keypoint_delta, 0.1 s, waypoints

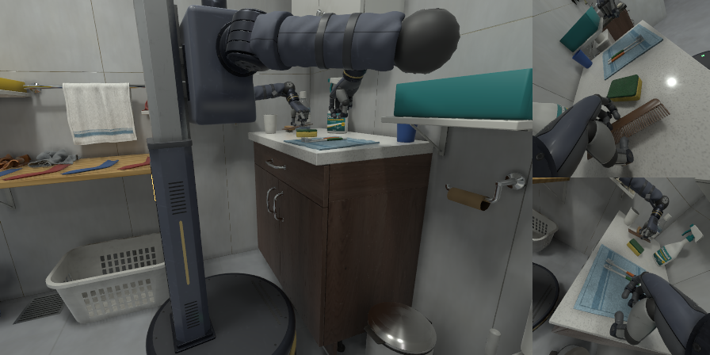R 231 47 867, 0 100 0, -16 0 99, 14, tips 17 26 106, 17 67 108, 6 43 74, -10 40 66, -21 39 59. L 161 105 1361, 0 100 0, -52 0 85, 22, tips 17 -21 107, 17 -71 108, 6 -44 65, -10 -41 58, -22 -41 52. Base. Camera 1000, -1 26 97, 100 3 0

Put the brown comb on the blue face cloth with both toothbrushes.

R500500500t500500500i499500500m500500500r500500500l500500500 L502476487509501488493501514t500496499i501504498m500500500r501501501l501501500 B500500500
